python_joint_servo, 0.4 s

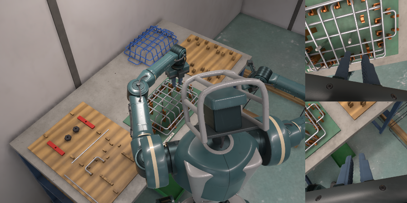R joints 80 78 -78 124 -106 68 -146, 457 -300 184, 48 13 -87, 25 -97 0, 14. L joints 95 1 -96 52 -82 88 -114, 565 -5 171, 0 -1 -100, 26 -97 1, 24. Torso joints 382. Base. Camera -456 284 1290, 64 -10 -77, -19 -98 -3
right.servo_j([1.402, 1.356, -1.358, 2.164, -1.856, 1.184, -2.547])
right.gripper.move(0.014)
left.servo_j([1.662, 0.025, -1.674, 0.913, -1.428, 1.538, -1.996])
left.gripper.move(0.024)
torso.move(0.382)
base.move(0.000, 0.000, 0.000)

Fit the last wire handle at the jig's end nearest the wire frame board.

left.servo_j([1.688, 0.289, -1.688, 1.298, -1.438, 1.509, -1.638])
